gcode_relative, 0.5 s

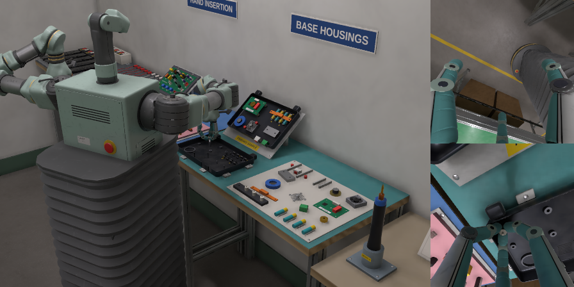R 602 -13 803, 2 0 -100, -98 -17 -2, 5, tips 0 -9 144, 10 6 145, -9 7 145. L 218 422 1041, 0 0 -100, 56 -83 0, 142, tips 0 82 147, 71 -41 147, -71 -41 147. Base. Camera -1076 -988 1711, 78 44 -44, 48 -88 -2

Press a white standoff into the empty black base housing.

T1 G91 G1 X1.2 Y0.7 Z13.1 A0.0 B0.0 C0.0 S31.9
T2 G91 G1 X0.8 Y0.0 Z-0.3
